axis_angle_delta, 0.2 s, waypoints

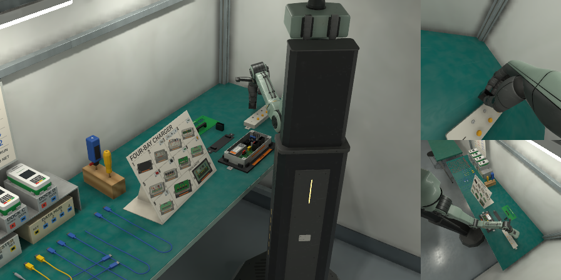R 667 116 84, 0 0 -100, 99 -14 0, 12, tips 20 41 148, 30 73 149, 8 70 150, -13 52 67. Base. Camera -1841 464 1428, 85 -4 -53, -5 -100 0

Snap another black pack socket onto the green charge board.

position: -0.1 0.0 0.0; gripper: 0.0; thumb: 0.3 3.5 -1.5; index: -0.2 -1.6 -0.7; middle: -0.1 -1.8 -0.9; ring: 0.0 0.0 0.0
base: -2.0 0.0 -0.9
